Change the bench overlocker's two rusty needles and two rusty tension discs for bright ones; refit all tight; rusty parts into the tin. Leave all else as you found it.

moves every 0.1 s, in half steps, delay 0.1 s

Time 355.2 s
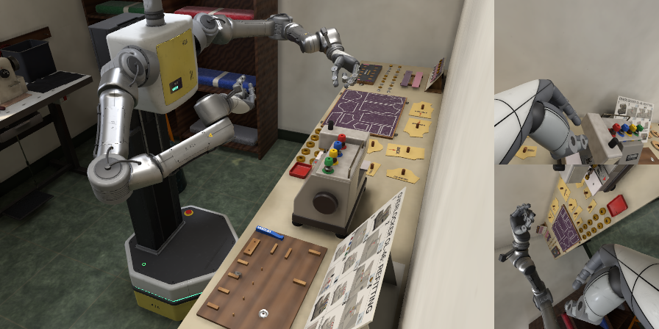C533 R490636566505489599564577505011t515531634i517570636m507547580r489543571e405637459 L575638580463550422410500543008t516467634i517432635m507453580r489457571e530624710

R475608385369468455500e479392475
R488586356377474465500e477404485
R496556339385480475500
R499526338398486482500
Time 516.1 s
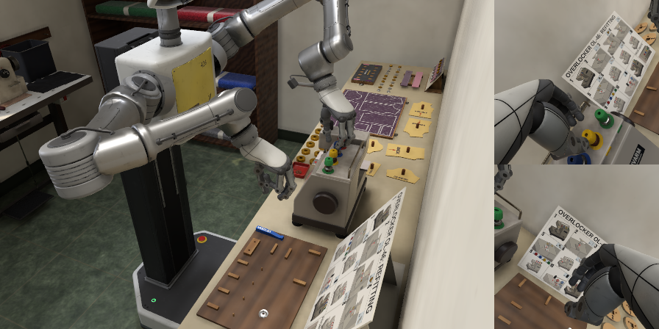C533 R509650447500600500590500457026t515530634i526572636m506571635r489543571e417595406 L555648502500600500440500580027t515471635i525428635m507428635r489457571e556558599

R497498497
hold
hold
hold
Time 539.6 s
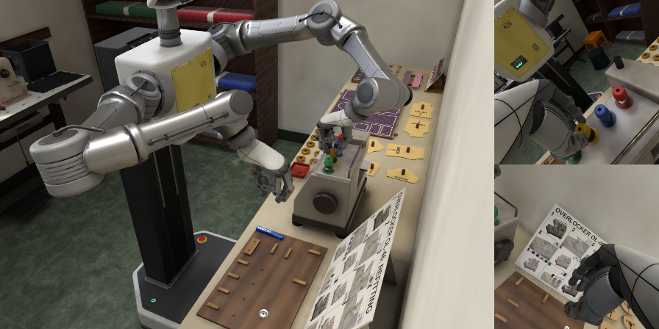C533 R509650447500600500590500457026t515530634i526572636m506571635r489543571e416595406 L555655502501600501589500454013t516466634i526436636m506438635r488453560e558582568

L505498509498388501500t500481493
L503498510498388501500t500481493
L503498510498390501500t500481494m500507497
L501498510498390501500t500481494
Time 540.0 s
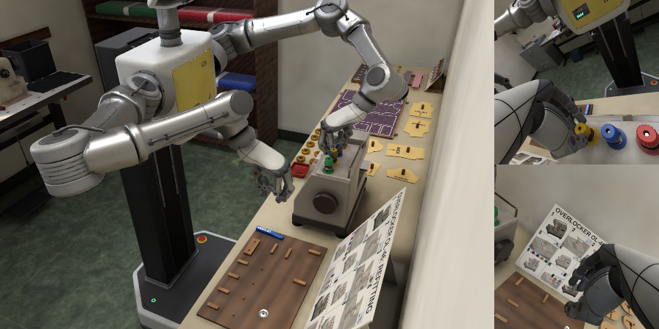C533 R509650447500600500590500457026t515530634i526572636m506571635r489543571e415595406 L556655502501600501594499534013t516465634i527436636m506438635r488453560e563578589

L499498511498390501500t500482494
L499500511498390501500t500481494
L498498509498414501500t500482494i496514495
L496498509498458501500t500482494
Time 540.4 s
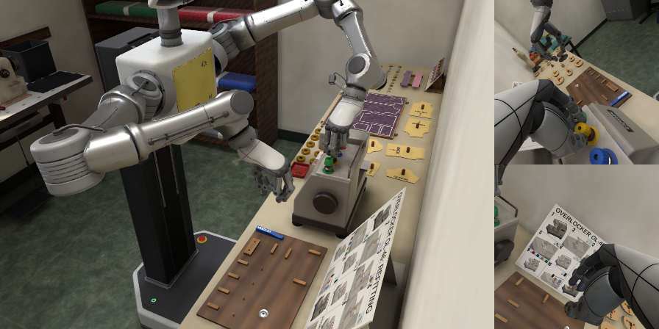C533 R509650447500600500590500457026t515530634i526572636m506571635r489543571e415595406 L556655502500600501541499591012t516465634i527435636m506437635r488453560e560566602

Lt500482494
Lt500482494
Lt500482494
Lt500491498i499508498m500504499
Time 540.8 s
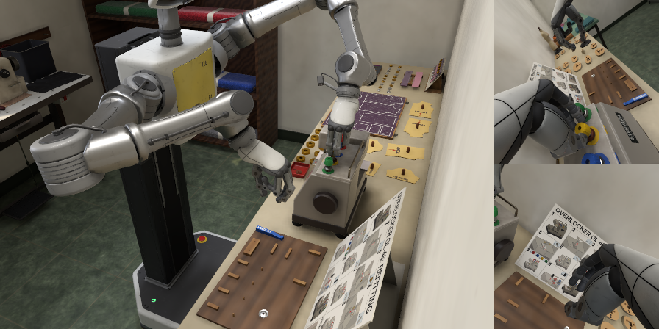C533 R509650447500600500590500457026t515530634i526572636m506571635r489543571e415595406 L556655502500600500532500595013t516465634i526435636m506437635r488453560e560565603

Lt500501500i500501500m500501500
L498498507500500500500i500499500m500499500
hold
Lt500501499i499500499m500499499
L497500505t500501500i500500499
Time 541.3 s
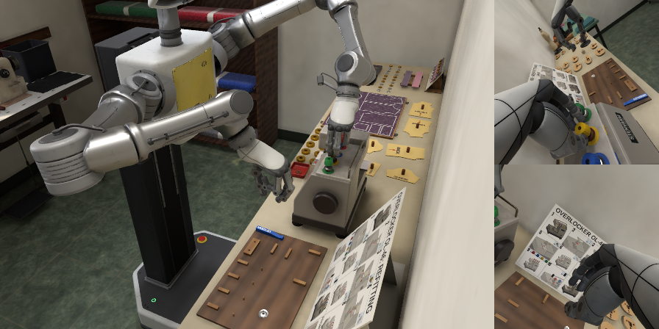C533 R509650447500600500590500457026t515530634i526572636m506571635r489543571e415595406 L556655502500600500532500595017t516466634i526432637m506435636r488453560e560565603

Lt499505500i499496499m500496499
Li500494499m501492499r500502505
Lt499503501i500495500m501492500r500501505
Li500499500m501495500r501501506
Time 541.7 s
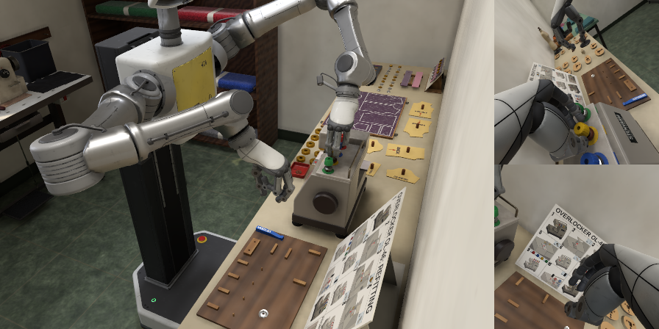C533 R509650447500600500590500457026t515530634i526572636m506571635r489543571e415595406 L556655503500600500532500595026t515471634i525428635m506430635r488454562e560565603

L499496502500524500500t500499500m500500501r501501506
L499494502500568500500t500499500i500502500e521550478
L501490502500598500500r500502504
L500488500500608500500
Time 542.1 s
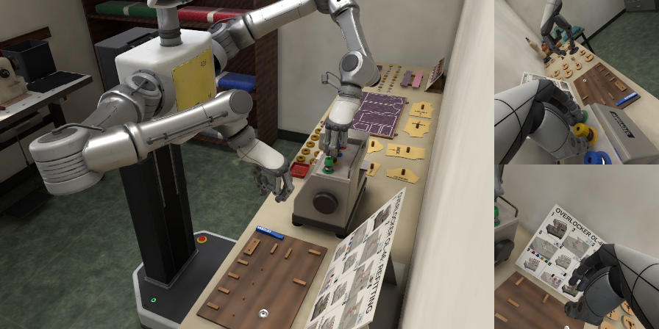C533 R509650447500600500590500457026t515530634i526572636m506571635r489543571e415595406 L556654503500600500561500580026t515470634i525428635m507428636r489456569e563573598

L500490500500610500500r500501502
L498494501500610500500r500500501
L497498503502610499500
L497498503502610499500
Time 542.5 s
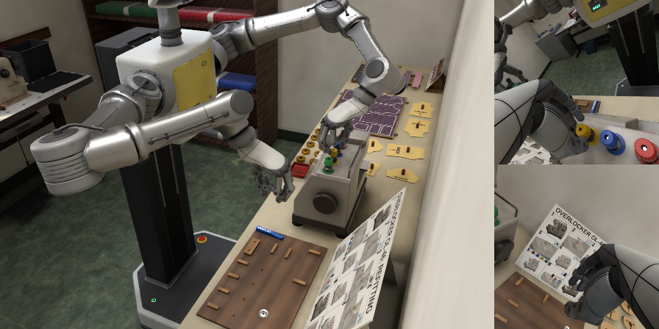C533 R509650447500600500590500457026t515530634i526572636m506571635r489543571e415595406 L556653503500600499599500510026t515470634i526428635m507428636r489457571e562581579

L497498503502610499500e463508394
L498498501501610498500
L498498501501610498500
L497498503503608497500
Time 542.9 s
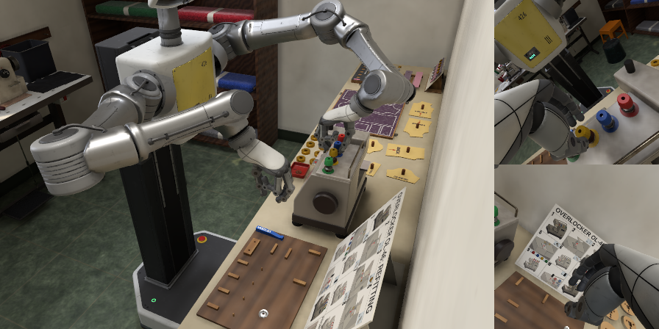C533 R509650447500600500590500457026t515530634i526572636m506571635r489543571e415595406 L556653502499600498575500434026t515470634i526428635m507428636r489457571e555581562

L497498505503610497500
L499496502501610498500
L499496502499610498500e471452483
L499498502499610498500
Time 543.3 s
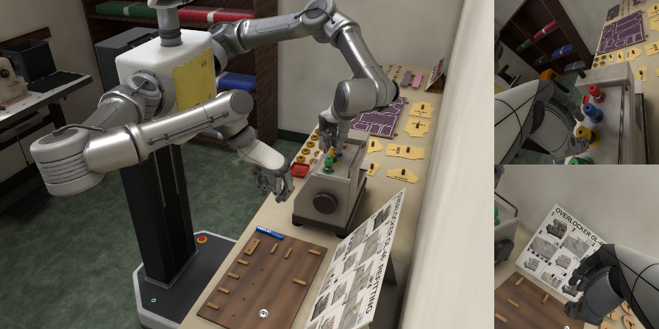C533 R509650447500600500590500457026t515530634i526572636m506571635r489543571e416595406 L556653502499600499504499400026t515470634i526428635m507428636r489457571e548573556

L499496504501610498500
L499496504499610498500
L499498502499610498500
L499498502499608498500
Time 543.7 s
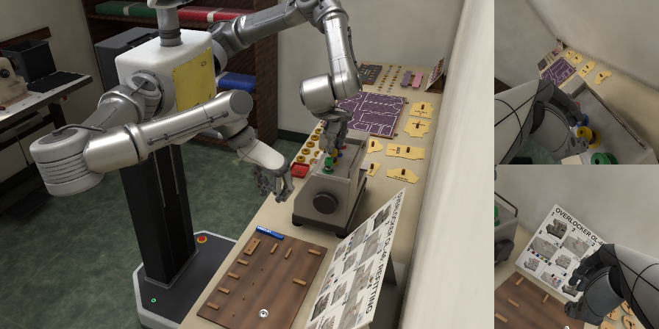C533 R509650447500600500590500457026t515530634i526572636m506571635r489543571e416595406 L556653503499600500429499430026t515470634i526428635m507428636r489457571e547563562

L499496502500608500500e512468561
L499496502500608500500
L499500502498608501500
L499506502498608501500e534504594
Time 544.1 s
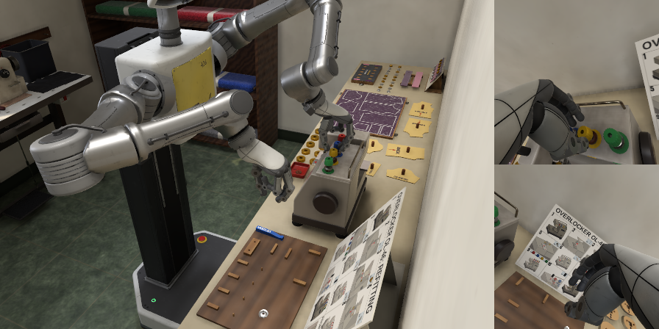C533 R509650447500600500590500457026t515530634i526572636m506571635r489543571e415595406 L556653502500600501400500504026t515470634i526428635m507428636r489457571e551558578

L499508504498608501500
L499510504499608502500
L499506504496584501500e527530576
L501500504496540501500
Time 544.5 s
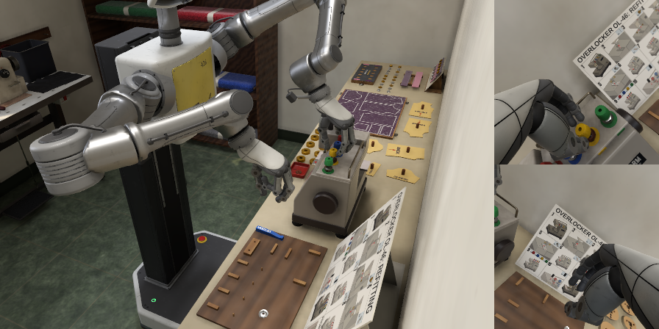C533 R509650447500600500590500457026t515530634i526572636m506571635r489543571e415595406 L556655503501600501433499574026t515470634i526428635m507428636r489457571e558562597

hold
hold
hold
hold
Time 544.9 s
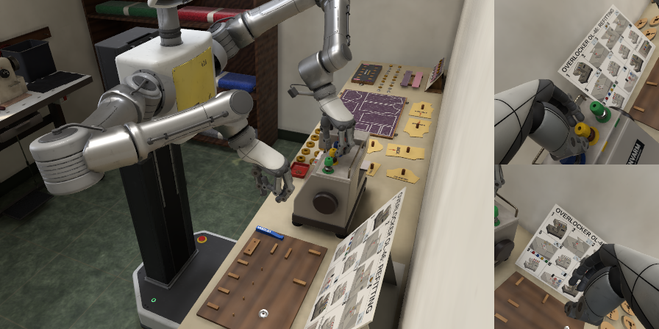C533 R509650447500600500590500457026t515530634i526572636m506571635r489543571e415595406 L556655502500600500441500581026t515470634i526428635m507428636r489457571e558562598

Lt500498500i500502500m500503500
Lt501495500i500505500m500506500
Lt501495500i500505500
Lt501495500i500505500m500506500
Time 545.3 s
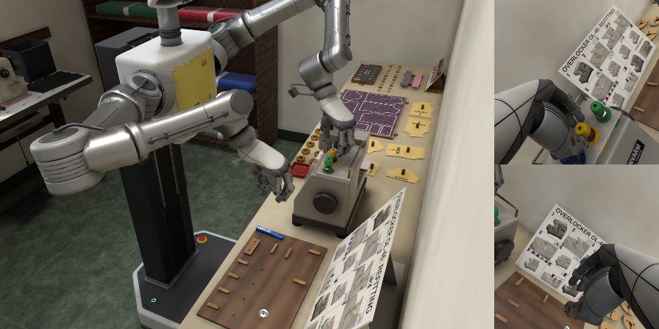C533 R509650447500600500590500457026t515530634i526572636m506571635r489543571e415595406 L556655503500600500440500580020t516468634i526431636m507432636r489457571e558562598

Lt500500499i500506500m500506500
Li500501500m500506500
Lt501493498i499503498m500502498
Lt502484496i499506497m500504496r500500497
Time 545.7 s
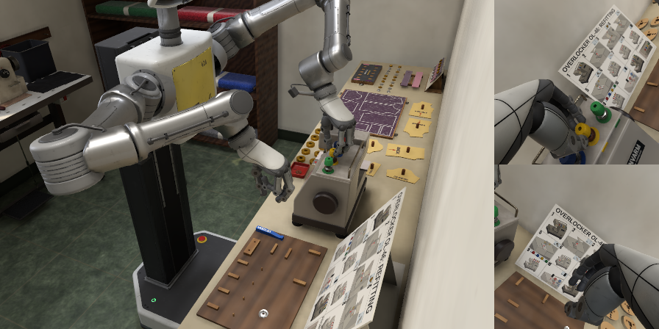C533 R509650447500600500590500457026t515530634i526572636m506571635r489543571e415595406 L556655502500600500440500580017t515468634i526434636m507437637r489457571e558562598

Lt502479494i498509497m500506496
L499498502t501484496i499507498m500506497r500500497
Lt501485496i498508498r500500497
Lt501485496r500500497
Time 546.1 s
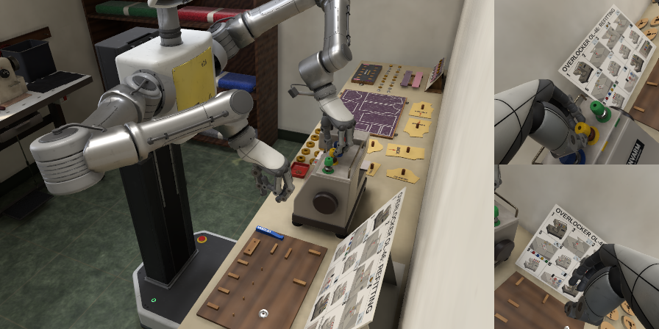C533 R509650447500600500590500457026t515530634i526572636m506571635r489543571e415595406 L556655503500600500440500580014t516465634i526434635m507436635r489457568e558562598

L498498501500492500500t502483495i498509497m499507497r500500497
L499500502500456500500t502481494i498510497m499508497r500500497
L499500502500414500500t502479493i498511496r500499497
L498498501500394500500t502480493r500499497e470484398
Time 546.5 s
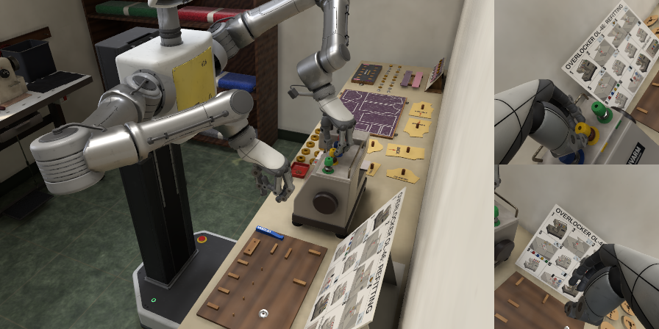C533 R509650447500600500590500457026t515530634i526572636m506571635r489543571e415595406 L556655503499600500424499565013t516465634i525434636m506438634r489457564e556560591

L500498500501390498500t502480493
L500498500501390498500t502480493r500499498
L502498499501390498500t502479493m500505498
L502498501501390498500t502479493i499510497r500499499
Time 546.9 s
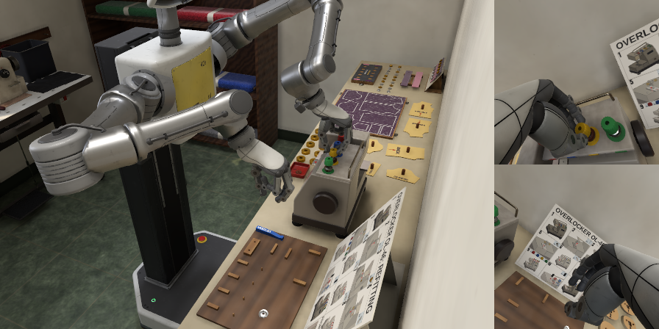C533 R508650447500600500590500457026t515530634i526572636m506571635r489543571e416595406 L555655503499600499401499490013t516466634i525435635m506438634r489455561e550561570

L502498501502388499500t502479493r500498499e482536426
L502498501500388500500t502479493
L505498503499390498500t502479493
L505500503501390498500t502478493
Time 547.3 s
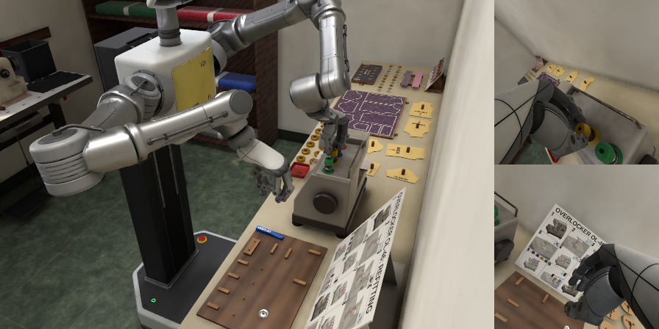C533 R508650447500600500590500457026t515530634i526572636m506571635r489543571e416595406 L555655503499600499440499420013t516466634i526435635m506438635r489453560e548569558

L505500503502390499500t501479493e500544471
L505500505500390500500t502478492e504534482
L505498505499390498500t501478493
L506498507500390500500t501478493
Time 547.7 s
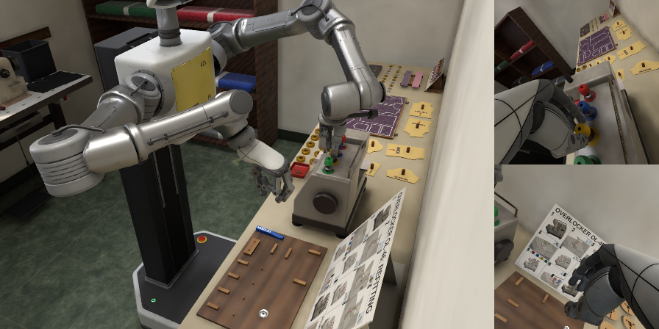C533 R508650447500600500590500457026t515530634i526572636m506571635r489543571e416595406 L555655502500600500517500401013t516466634i526435635m506438635r489453560e549577555

L506500507498390501500t501479493m500506497
L505500509498390501500t501479493e536524550
L503500510500388500500t501480493e537514567
L503500510500388500500t501479493e541514580
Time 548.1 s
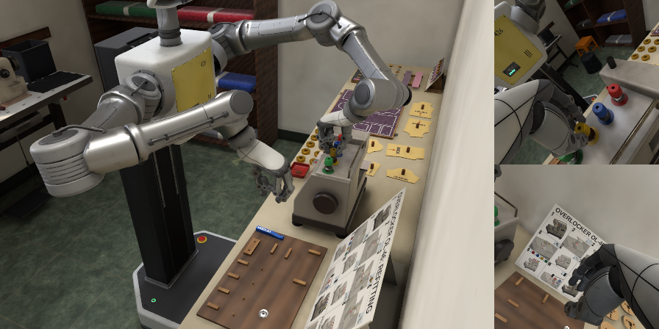C533 R509650447500600500590500457026t515530634i526572636m506571635r489543571e416595406 L555655502500600500584499445013t516465634i526435635m506437635r489453560e557582566

L503498510500390500500t501479493e536504596
L501500510499390502500t501480493e529492598
L501500510499390502500t501480493
L499498511498390501500t501480493
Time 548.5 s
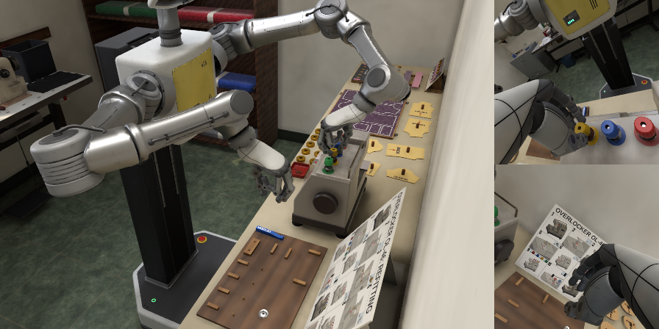C533 R509650447500600500590500457026t515530634i526572636m506571635r489543571e415595406 L556655502501600500597499524013t516465634i526434636m506437635r489453560e563579587

L498500509498388501500t501480493i497511496
L498500509498390501500t501480493
L496498507498398501500t501480493
L495498505499436502500t500481493
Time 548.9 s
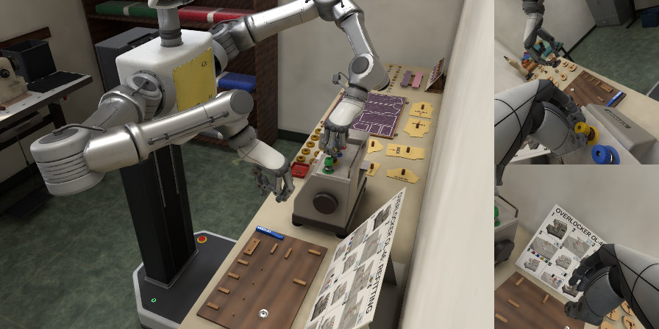C533 R509650447500600500590500457026t515530634i526572636m506571635r489543571e415595406 L556655502501600500550499587013t516464634i526433636m506437635r489453560e561567602

L497498505499476502500t500481493
Lt500481493i498512496
Lt500481493
Lt500486495i499509497m500505498
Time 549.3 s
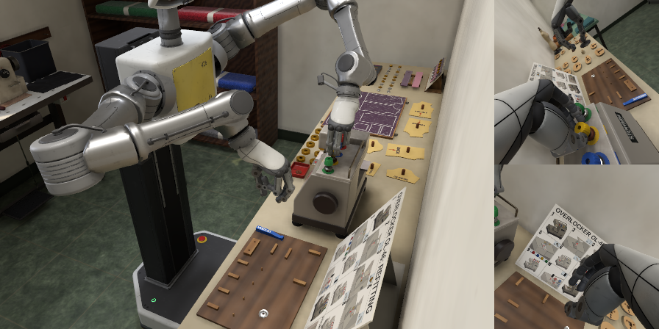C533 R509650447500600500590500457026t515530634i526572636m506571635r489543571e415595406 L556654502500600500532500595013t516464634i526434636m506437635r489453560e560565603

Lt500495499i499503499m500502499
Lt500501500i500499500m500499500
hold
Li500499500m500499500
Lt500501500m500499500
Lt500503500i499497500m500497500
Lt499505500i499495500m500493500r500501503
Lt499503500m501492500r500503506
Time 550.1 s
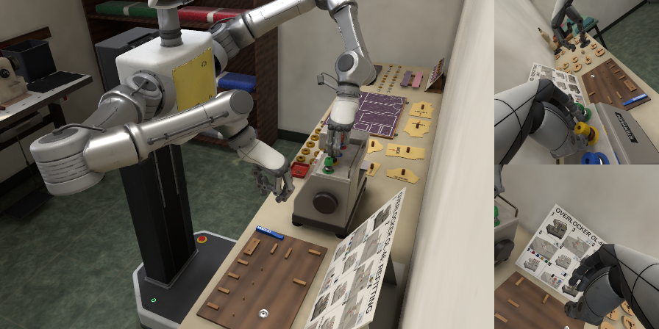C533 R509650447500600500590500457026t515530634i526572636m506571635r489543571e415595406 L556654503500600500532500595020t516468634i526430636m506434635r489453560e560565603

Li500499500m501493500r500503507
L499498502499506498500m501498500r500502507
L499496502499544498500m500501500r500501505
L499492502500586500500e524560466
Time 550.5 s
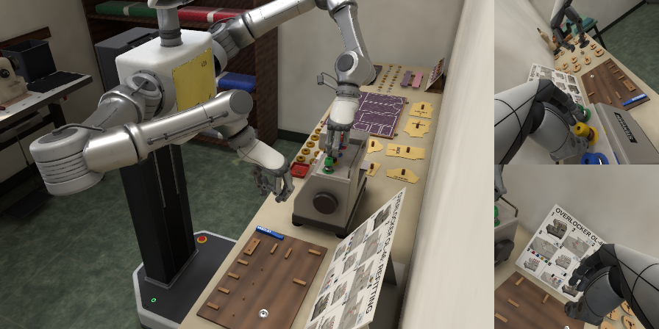C533 R509650447500600500590500457026t515530634i526572636m506571635r489543571e415595406 L556654503501600500538500593027t515470634i525428636m507427635r489456569e561568602

L501490502501606502500r500500502
L500488500501610502500
L499492502500610500500
L497496503502610499500
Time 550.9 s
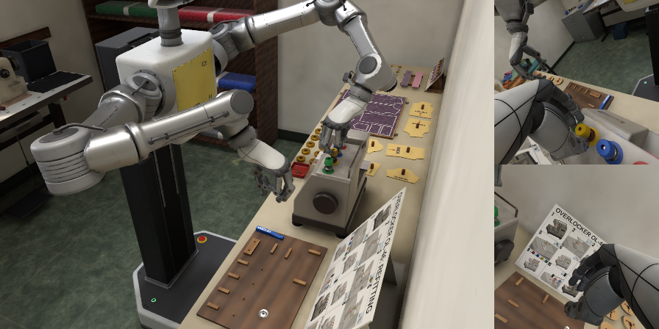C533 R509650447500600500590500457026t515530634i526572636m506571635r489543571e415595406 L556652503500600499592500540026t515470634i525428636m507428635r489457571e563579587

L497498503502610499500
L496498501502610499500
L497498503502610499500e461506397
L497496503501610498500
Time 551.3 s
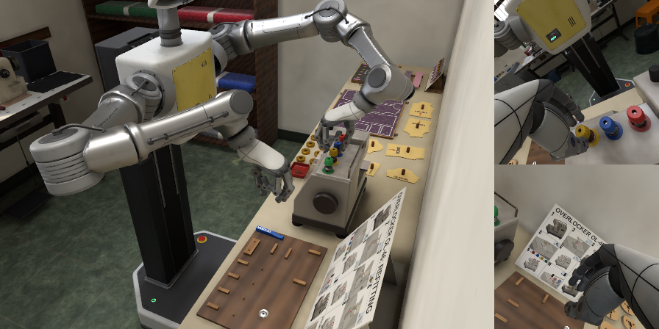C533 R509650447500600500590500457026t515530634i526572636m506571635r489543571e415595406 L556653503499600499592500460026t515470634i525428636m507428635r489457571e558582567

L499496502501610498500
L499498502501610498500
L497498503503610497500
L499498502501610498500e468458474
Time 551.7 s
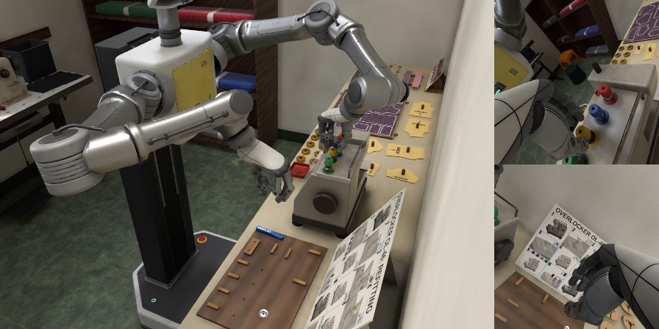C533 R509650447500600500590500457026t515530634i526572636m506571635r489543571e415595406 L556652503499600499533499406026t515470634i525428636m507428635r489457571e551577557

L499496502501610498500
L499496504501610498500
L499496504499608498500
L499498502499608498500
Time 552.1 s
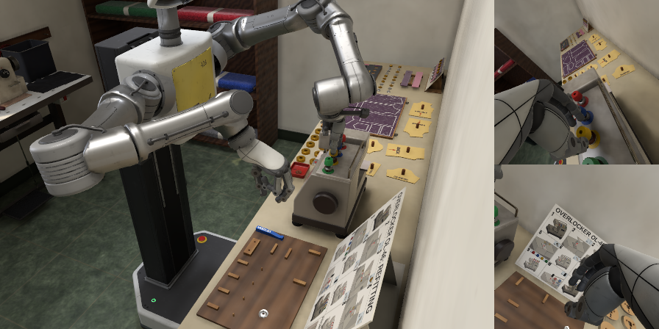C533 R509650447500600500590500457026t515530634i526572636m506571635r489543571e416595406 L556653503499600500454500411026t515470634i525428636m507428635r489457571e547567559

L499498502499608498500e501456543
L499496502500608500500
L499496504500608500500
L499498504500608500500
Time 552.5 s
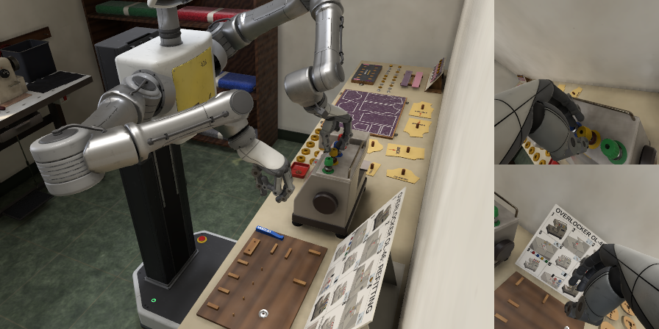C533 R509650447500600500590500457026t515530634i526572636m506571635r489543571e416595406 L556652502500600500404500473026t515470634i525428636m507428635r489457571e549558571

L499502502498608501500e529496590
L499508502498608501500
L497510505498608501500
L499508504498600501500
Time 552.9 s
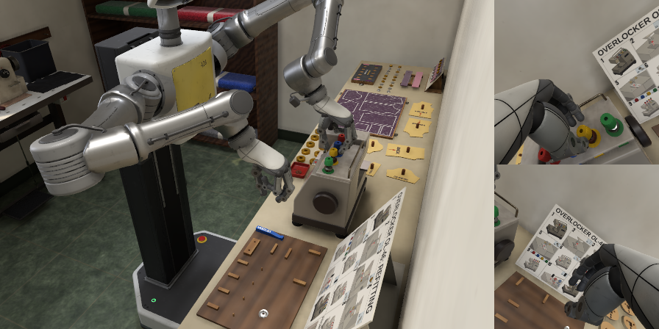C533 R509650447500600500590500457026t515530634i526572636m506571635r489543571e415595406 L556654502500600501415500553026t515470634i525428636m507428635r489457571e556560591

L501502504496562501500
L501500504496522501500e508510521
hold
L498498501
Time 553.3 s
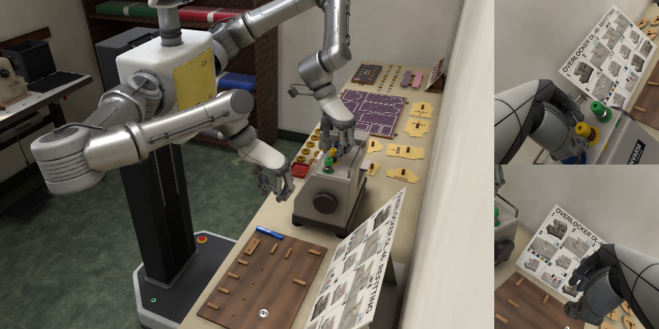C533 R509650447500600500590500457026t515530634i526572636m506571635r489543571e415595406 L556655503501600500441501581026t515470634i525428636m507428635r489457571e558562598

Lt500499500i500503499m500501500
Lt501495500i500506499m500504500
Li500506500
Lt501496500m500504500
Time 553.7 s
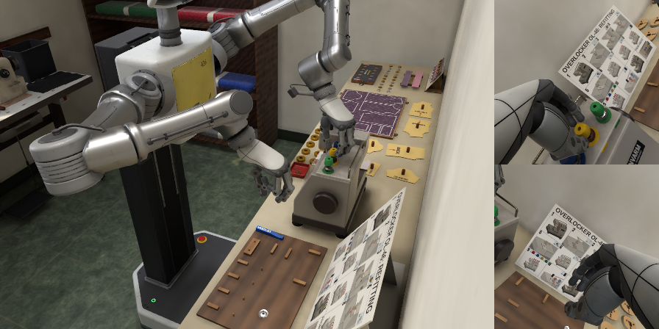C533 R509650447500600500590500457026t515530634i526572636m506571635r489543571e415595406 L556655503501600500441501580021t516468634i525432635m507430635r489457571e558563598

Lt500501500i500498500m500504500
Lm500504501
Lm500504501
Lm500505500
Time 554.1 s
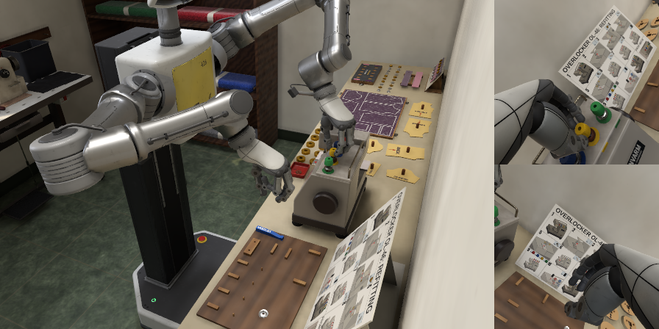C533 R509650447500600500590500457026t515530634i526572636m506571635r489543571e415595406 L556654503501600500440501580019t515468634i525431635m507435636r489457571e558563598

Lm500506499
Lt500496499i500501500m500503499
Lt501491498i500504499m500504498r500500498
Lt501490497m500504497r500500497
Lt501491498i499504499m500505497r500500497
